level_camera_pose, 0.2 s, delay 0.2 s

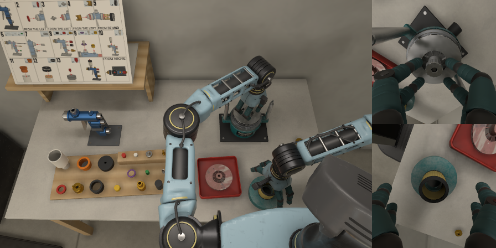R 240 927 285, 0 100 0, -48 0 88, 112, tips 18 -73 127, 19 72 128, -19 72 128, -19 -72 128. L 194 889 553, 0 100 0, 75 0 66, 34, tips 19 25 131, 19 -25 131, -19 -24 131, -19 25 131. Base. Camera 1032, -4 87 49, 100 4 0
R560732321500600500452500588112t500500500i500500500m500500500r500500500 L549722388500600500575500566034t500500500i500500500m500500500r500500500 B500500500

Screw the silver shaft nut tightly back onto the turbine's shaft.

Rt500499500i500501499 L549722390500600500468500595034t500501500
